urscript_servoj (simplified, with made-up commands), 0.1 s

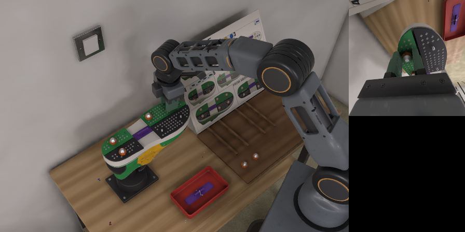R joints 4 34 84 0 62 -64, 578 -35 227, 1 0 -100, -86 50 -1, 27. Torso joints 516. Camera 141 633 1118, 34 -54 -77, -85 -52 -1
servoj([0.0688, 0.5883, 1.4697, 0.0026, 1.0763, -1.1144])
rq_move(182)
set_torso([0.516])

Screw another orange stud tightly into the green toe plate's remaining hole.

servoj([0.0697, 0.5884, 1.4692, 0.0061, 1.0783, -1.6055])
